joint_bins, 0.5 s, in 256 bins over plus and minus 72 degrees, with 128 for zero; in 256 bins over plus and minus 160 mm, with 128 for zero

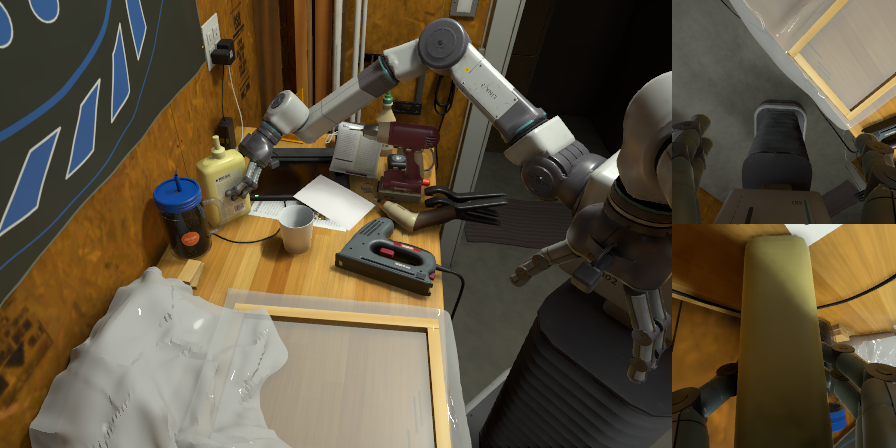R joints 7 122 -50 83 43 34 -19, 557 -781 91, 81 5 -58, -6 100 0, 47, tips 0 -34 145, 12 30 146, -12 30 146. L joints 152 12 -114 69 -40 100 -39, 490 -13 346, 0 0 -100, 0 -100 0, 126, tips 0 75 145, 12 -74 147, -12 -74 147. Torso joints 198. Camera 899 65 754, -47 -58 -66, -79 61 2

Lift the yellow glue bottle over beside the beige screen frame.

131 133 125 130 128 131 131 64 128 128 128 128 128 128 128 128 128 126 121 129 122 129 128 130 241 128 121 128 128 135 128 128 135 128 128
